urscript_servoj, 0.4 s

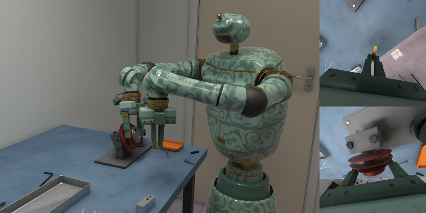R joints 105 6 -88 64 -110 90 -96, 610 47 107, 6 30 -95, -80 -56 -23, 82. L joints 102 34 -77 79 -143 128 72, 610 229 128, 2 5 -100, -96 28 0, 9. Torso joints 212. Camera 1067 1092 496, -46 -86 -24, -88 47 2
servoj([1.8269, 0.1019, -1.5341, 1.1137, -1.9239, 1.5681, -1.6683]) # right
rq_move(65) # right
servoj([1.7733, 0.5978, -1.3478, 1.3731, -2.4897, 2.2281, 1.2502]) # left
rq_move(235) # left
set_torso([0.212])

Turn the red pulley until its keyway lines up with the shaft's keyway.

servoj([1.8546, 0.0223, -1.5709, 0.9625, -1.8803, 1.6679, -1.8018]) # right
rq_move(75) # right
servoj([1.8163, 0.5930, -1.3909, 1.3555, -2.4837, 2.2558, 1.4301]) # left
rq_move(254) # left
